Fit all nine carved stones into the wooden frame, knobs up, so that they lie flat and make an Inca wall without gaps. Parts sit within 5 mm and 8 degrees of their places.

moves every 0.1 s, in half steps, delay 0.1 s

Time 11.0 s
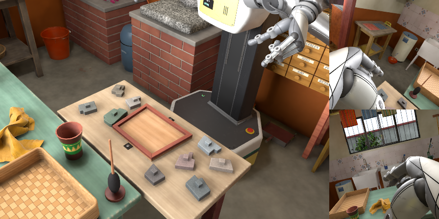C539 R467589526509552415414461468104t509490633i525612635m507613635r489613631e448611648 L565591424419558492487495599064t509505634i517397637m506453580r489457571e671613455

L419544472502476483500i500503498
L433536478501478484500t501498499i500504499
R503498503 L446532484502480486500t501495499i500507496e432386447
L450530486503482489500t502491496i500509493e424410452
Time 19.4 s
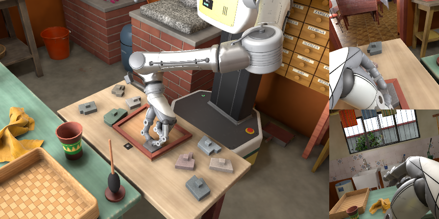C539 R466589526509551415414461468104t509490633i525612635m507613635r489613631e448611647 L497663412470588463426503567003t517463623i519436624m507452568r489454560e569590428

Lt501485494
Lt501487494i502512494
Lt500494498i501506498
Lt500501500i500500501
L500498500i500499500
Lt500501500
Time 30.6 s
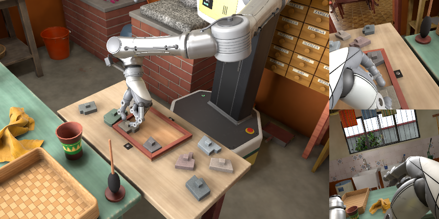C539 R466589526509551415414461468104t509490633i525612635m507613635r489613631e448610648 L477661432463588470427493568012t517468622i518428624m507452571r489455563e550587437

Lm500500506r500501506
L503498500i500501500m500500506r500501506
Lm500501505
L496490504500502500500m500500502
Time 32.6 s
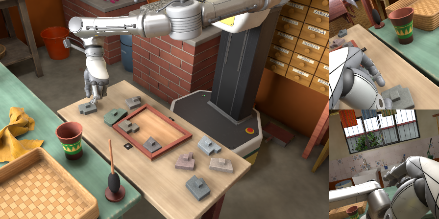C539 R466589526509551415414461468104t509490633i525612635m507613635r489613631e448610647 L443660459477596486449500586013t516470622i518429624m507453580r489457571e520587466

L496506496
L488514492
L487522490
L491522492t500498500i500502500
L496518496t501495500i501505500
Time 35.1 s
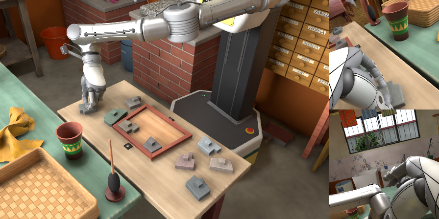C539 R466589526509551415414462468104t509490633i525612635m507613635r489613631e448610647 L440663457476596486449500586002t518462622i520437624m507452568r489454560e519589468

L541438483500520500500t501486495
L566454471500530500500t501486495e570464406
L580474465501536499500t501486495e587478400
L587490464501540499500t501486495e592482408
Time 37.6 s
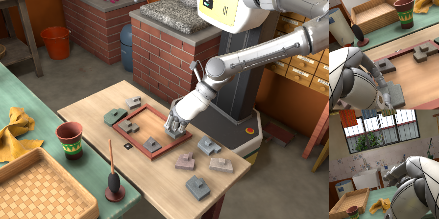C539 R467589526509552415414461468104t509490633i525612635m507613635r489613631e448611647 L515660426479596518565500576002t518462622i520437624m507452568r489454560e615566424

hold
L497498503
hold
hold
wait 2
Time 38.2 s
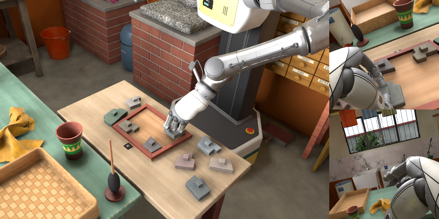C539 R467589526509552415414461468104t509490633i525612635m507613635r489613631e448611647 L514660426479596518565500576002t518462622i520437624m507452568r489454560e615566424

L500498503501500496500
L502500504501500493500
L502504504
L504508501500500497500
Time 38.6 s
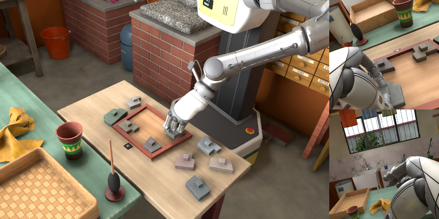C539 R467589526509552415414461468104t509490633i525612635m507613635r489613631e448611647 L514661427482596519565497576002t518462622i520437624m507452568r489454560e613566424

L506508500
L507506501
L507506501
L504506501
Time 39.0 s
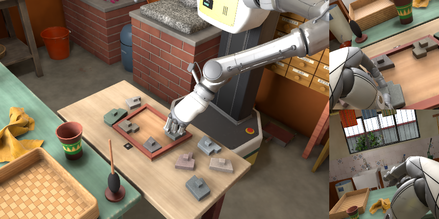C539 R467589526509551415414461468104t509490633i525612635m507613635r489613631e448611647 L515663427482597519565497576002t518462622i520437624m507452568r489454560e614567424

L501504501
hold
L501498501
hold
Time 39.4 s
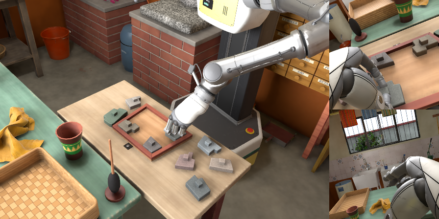C539 R467589526509551415414461468104t509490633i525612635m507613635r489613631e448611647 L515664427482597519565497576002t518462622i520437624m507452568r489454560e613567424

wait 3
L504498501
hold
hold
L501496501
hold
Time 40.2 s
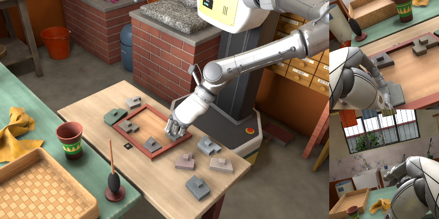C539 R466589526509551415414461468104t509490633i525612635m507613635r489613631e448611648 L516664427482597519565497576002t518462622i520436624m507452568r489454560e613567424

hold
hold
L501498501t502489496i501511495
Lt501496499i500504499
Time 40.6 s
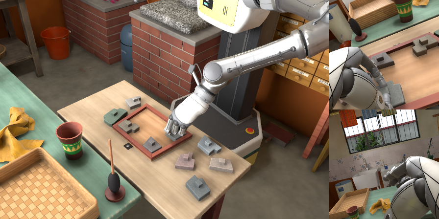C539 R467589526509551415414461468104t509490633i525612635m507613635r489613631e448611647 L516664427482597519565497576002t518462622i520436624m507452568r489454560e613567424

Lt500501500i501500500
Li501499500
L503496500
L501492501t500501499i500499499
L501486501t499503499i499498499
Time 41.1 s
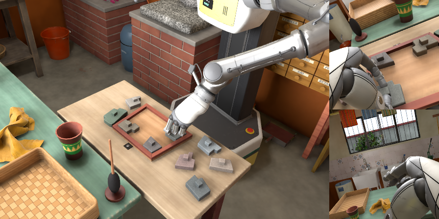C539 R467589526509551415414461468104t509490633i525612635m507613635r489613631e448611647 L516664426482597519565497576005t517464623i520434624m507452568r489454560e614567424

L501484501t499506500i498494499m500501504r500501503
L501488501m500501507r500502506
Li499497500m500502508r500502508
Lt500501500m499500507r500502507
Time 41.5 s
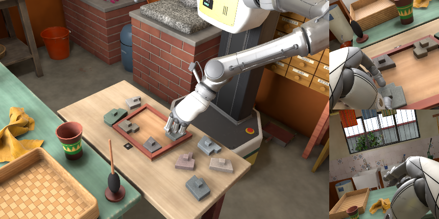C539 R467589526509551415414461468104t509490633i525612635m507613635r489613631e448611647 L516662426482597519565497576012t516469622i518429623m507453572r489455563e614566424

Lm499500505r500501505
L499494504
L491478516501502501500
L477464530503504503500
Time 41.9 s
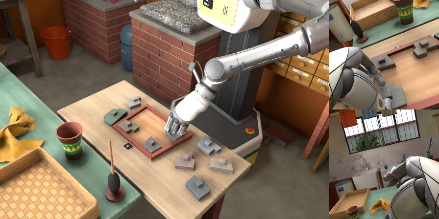C539 R467589526509551415414461468104t509490633i525612635m507613635r489613631e448611647 L515661427482597519565497576012t516470622i518429623m506453579r489457571e614566424

L456464552504510507500m500500501
L437472572505514510500
L427486585507514510500
L426494590507514510500e426518493
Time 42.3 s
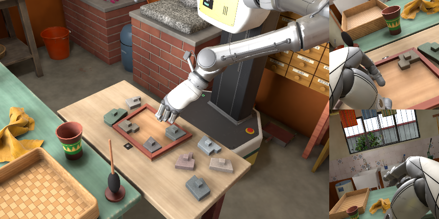C539 R467589526509551415414461468104t509490633i525612635m507613635r489613631e448611647 L507655436480595523570498571012t516470622i518429623m506454580r489457571e610566423

L427498588507516510500
L427498585507516510500
L433506580507514510500
L442516569507512510500
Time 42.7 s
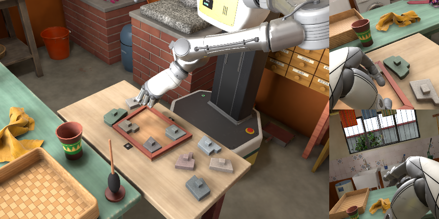C539 R467589526509551415414461468104t509490633i525612635m507613635r489613631e448610647 L490655457477592531578499562012t516470622i518429623m506454580r489457571e591572423

L460522551506508506500
L477524530503504503500
L490516513
L499506504500500503500
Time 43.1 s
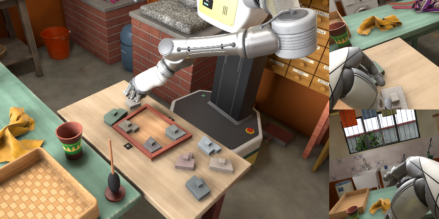C539 R466589526509551415414461468104t509490633i525612635m507613635r489613631e448610647 L482659466476590535581499558012t516470622i518429623m506454580r489457571e584578424

hold
hold
L497506506500502500500
L493516513500504500500
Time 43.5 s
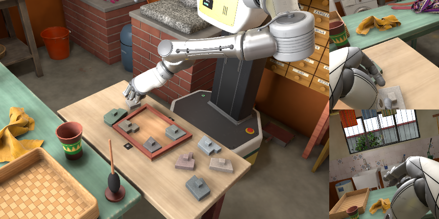C539 R467589526509551415414461468104t509490633i525612635m507613635r489613631e448610648 L482660466475590535581500558012t516470622i518429623m506454580r489457571e584578424

L492522514500504500500
L495522511t500498500i500501500e480512503
L499518507500502500500t501495500i500505500e487510502
L500512503e494510500
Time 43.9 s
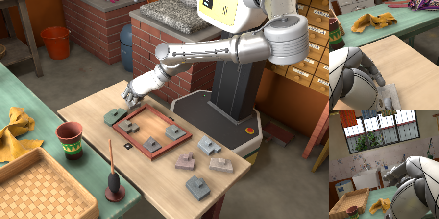C539 R466589526509551415414461468104t509490633i525612635m507613635r489613631e448611647 L480664469476590536583500556011t516469622i518429624m506454580r489457571e580581424

Lt501495500i500505500e497506500
Lt501495500i501505500
Lt500501500i501505500
Lt500497499i500503498
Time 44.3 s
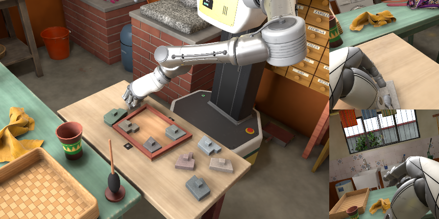C539 R466589526509551415414461468104t509490633i525612635m507613635r489613631e448610648 L480666469476590536583500556004t517464623i519434624m506454580r489457571e580582424

Lt501491497i501508496m500500498r500499498
Lt502485495i502512494m500500496r500500497
Lt501485494i502513493r500500497
Lt501485495i502514493m500500497r500500497
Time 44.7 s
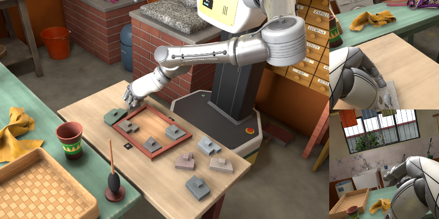C539 R466589526509551415414461468104t509490633i525612635m507613635r489613631e448610648 L480666469476590536583500556003t517463622i519435624m506453578r489456569e580582424

L501494501t502485495m500500497r500500497
L501472501t501485495m500500497r500500497
L503448497499496501500t501486495m500500497r500499497
L508440488499486501500t501486494m500500497r500499497
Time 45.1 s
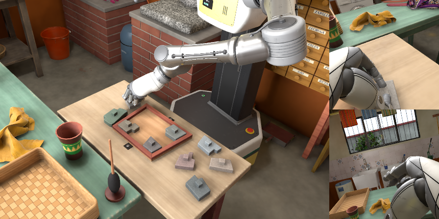C539 R466589526509551415414462468104t509490633i525612635m507613635r489613631e448610648 L480664469476590536583499556002t517463622i518435623m507453574r489456565e581581424

L515446478500476500500t501486494m500500497r500499497
L519466471500468500500t501486494m500500497
L520484467500462500500t501486495m500499498r500499498
L522496465500460500500t501486495m500499498r500498499e507508498
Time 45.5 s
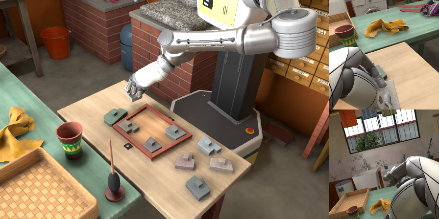C539 R467589526509551415414461468104t509490633i525612635m507613635r489613631e448610648 L483654464469590531571500570002t517463622i518435623m507453569r489455561e586577423

L522498465500460500500t501486495m500498499e500504500
L522498465500460500500t501486495m500499499
L522500465500460500500t501486495
L522498465500460500500t501485494
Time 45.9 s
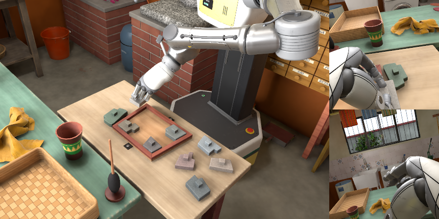C539 R466589526509551415414461468104t509490633i525612635m507613635r489613631e448611647 L486653456462590522549500587003t517463622i518435623m507452568r489453560e587578423

L520498467499460499500t501485494
L520498467499460499500t501485494
L520500467500460500500t501486495
L522500465500460500500t501485495
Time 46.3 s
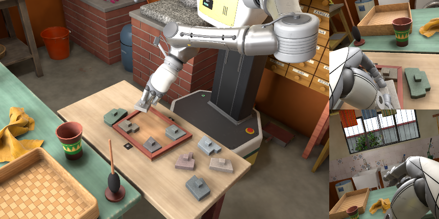C539 R466589526509551415414461468104t509490633i525612635m507613635r489613631e448611647 L490653448457590510523500597003t517463622i518435623m507452568r489453560e586579423

L520498467500460497500t501485494
L520498467500460497500t501485494
L520498467500462500500t501486494
L520500467500462500500t501486494
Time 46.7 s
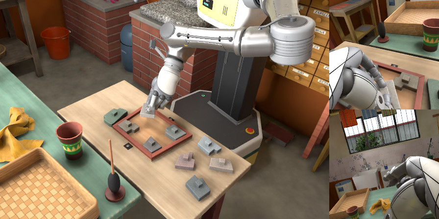C539 R466589526509551415414461468104t509490633i525612635m507613635r489613631e448611647 L494653442456590500498499600003t517463622i518435623m507452568r489453560e584581424

L520498467500460500500t501486494
L518498467499460499500t501485494
L518498467499460499500t501486494i503514494
L519498466500460500500t501486494
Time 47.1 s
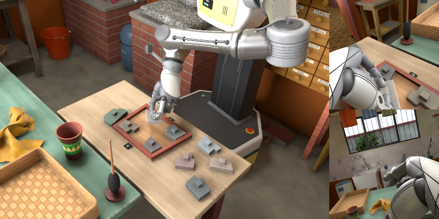C539 R467589526509551415414461468104t509490633i525612635m507613635r489613631e448611647 L498654434458590488470499596003t518463622i518435623m507452568r489453560e582582424

L520496467500462500500t501486495
L520498467500462500500t501486495
L519498468500460500500t501486495
L518504470500462500500t501486494e479498505
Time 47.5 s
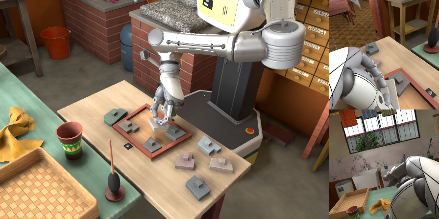C539 R467589526509551415414461468104t509490633i525612635m507613635r489613631e448611647 L502654425464590476442498582002t518462622i520435624m507452568r489453560e579585425

L515510473499468499500t501486494e476490505
L511520480499478499500t501486494e478500506
L508524488500486500500t501486494
L504518496t501486494
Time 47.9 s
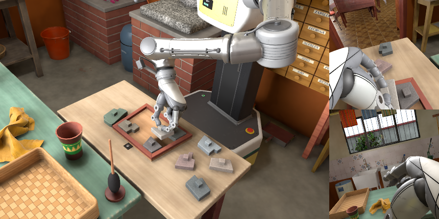C539 R466589526509551415414461468104t509490633i525612635m507613635r489613631e448610647 L505656420469590469428499569002t518462622i520435624m507452568r489453560e576584425

L503504500t501486494
Lt501486494
hold
hold
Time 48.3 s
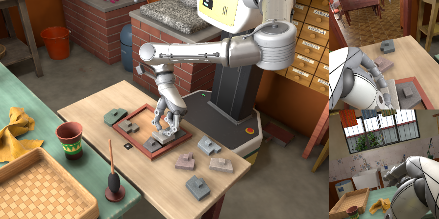C539 R466589526509551415414461468104t509490633i525612635m507613635r489613631e448610647 L505659419470590469426498567002t518462622i520435624m507452568r489453560e576585426

hold
L501496501504498504500
L503496500507498510500
L504496498510496512500
L504496498512496511500
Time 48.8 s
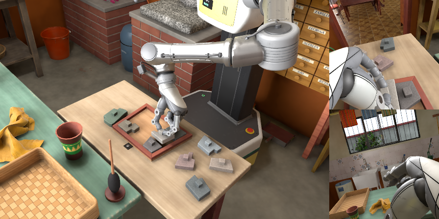C539 R466589526509551415414461468104t509490633i525612635m507613635r489613631e448610647 L505659419466590472425492566002t518462622i520435624m507452568r489453560e579585425

L503496500510496510500
L503496500509498508500
hold
hold
